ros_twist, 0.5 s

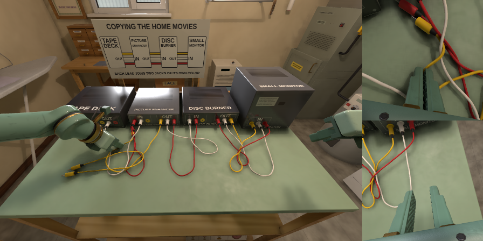R 427 -378 174, 45 -1 -89, 0 -100 1, 22. L 524 244 20, 36 -26 -90, -57 -82 1, 2. Base. Head 0 41. Camera 178 0 453, 75 0 -66, 0 -100 0

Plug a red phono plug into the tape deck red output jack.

right_twist: {linear: {x: 0.000, y: 0.000, z: 0.000}, angular: {x: 0.00, y: 0.00, z: 0.00}}
right_gripper: {position: 0.022}
left_twist: {linear: {x: 0.001, y: -0.030, z: 0.055}, angular: {x: 0.00, y: 0.00, z: 0.00}}
left_gripper: {position: 0.000}
cmd_vel: {linear: {x: 0.000, y: 0.000}, angular: {z: 0.000}}
head: {pan: 0.00, tilt: 0.00}
